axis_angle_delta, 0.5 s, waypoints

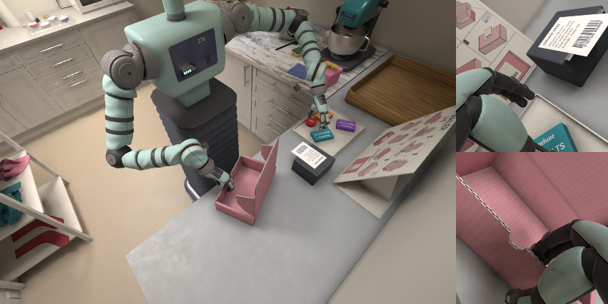R 379 -162 950, 0 0 -100, 92 40 0, 32, tips 13 17 105, 18 62 105, 3 62 106. L 437 312 1005, 2 -8 -100, -95 32 -5, 73, tips 13 4 105, 18 -82 105, 4 -82 105. Base. Camera 721 -365 1676, -50 35 -79, 65 76 -7

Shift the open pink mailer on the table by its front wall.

right position: 0.0 0.0 0.0; rotation: 0.99 0.10 -0.08 0.1; thumb: 0.0 0.0 0.0; index: 0.0 0.0 0.0; middle: 0.0 -0.1 0.0
left position: 0.8 5.0 -0.5; rotation: 0.47 0.09 -0.88 10.0; thumb: 0.0 0.0 0.0; index: 0.0 0.0 0.0; middle: 0.0 0.0 0.0
base: 0.0 0.0 0.0
